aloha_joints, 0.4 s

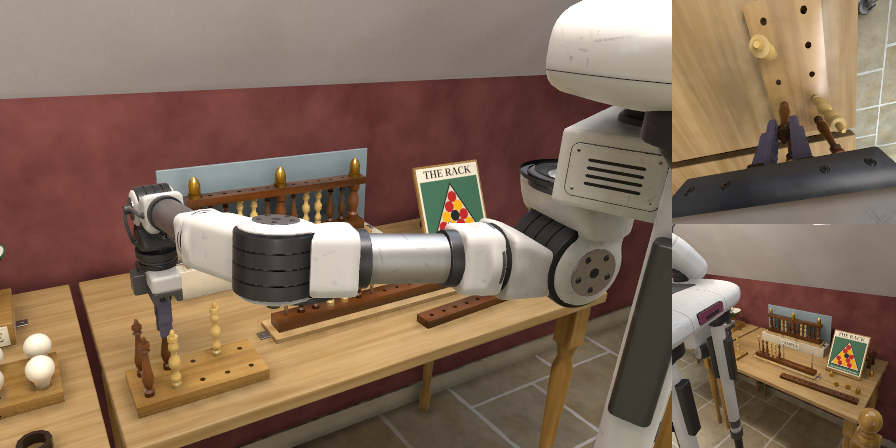R joints -56 94 99 76 84 82 93, 819 193 108, 0 0 -100, -92 39 0, 16. Torso joints 633. Base. Camera 81 684 635, 56 -74 -36, -79 -61 3
[-0.978, 1.644, 1.723, 1.331, 1.465, 1.440, 1.630, 0.15, 0.633, 0.000, 0.000, 0.000]

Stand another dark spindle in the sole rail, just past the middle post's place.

[-0.983, 1.674, 1.700, 1.339, 1.442, 1.468, 1.628, 0.00, 0.633, 0.000, 0.000, 0.000]
